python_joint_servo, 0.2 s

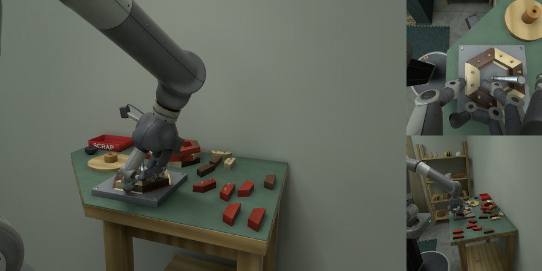R joints 4 2 4 121 4 79 -51, 434 109 45, -12 41 -90, 96 27 0, 33, tips 0 -31 176, 30 126 155, 0 25 178, -30 -25 119. Torso joints 588. Camera -18 -446 336, 76 60 -25, 62 -78 1
arm.servo_j([0.074, 0.044, 0.065, 2.109, 0.068, 1.375, -0.896])
arm.gripper.move(0.033)
arm.move_thumb(0.000, -0.031, 0.176)
arm.move_index(0.030, 0.126, 0.155)
arm.move_middle(0.000, 0.025, 0.178)
arm.move_ring(-0.030, -0.025, 0.119)
torso.move(0.588)

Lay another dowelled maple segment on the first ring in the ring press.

arm.servo_j([-0.099, 0.044, -0.112, 2.107, 0.073, 1.382, -0.905])
arm.gripper.move(0.032)
arm.move_index(0.030, 0.127, 0.156)
arm.move_middle(0.000, 0.024, 0.179)
